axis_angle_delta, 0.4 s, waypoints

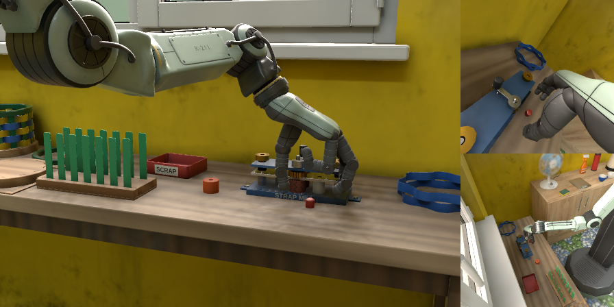R 521 -406 47, 0 -1 -100, -12 -99 1, 78, tips 20 7 149, 31 108 150, 8 102 150, -13 48 80. Camera -351 -340 304, 97 9 -23, 9 -100 0

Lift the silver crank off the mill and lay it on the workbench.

position: 0.4 0.1 2.8; rotation: 0.73 0.69 0.06 0.1; gripper: 4.6; thumb: 0.0 1.7 0.0; index: 0.0 -1.8 0.0; middle: 0.0 -1.7 0.0; ring: 0.0 0.0 0.0
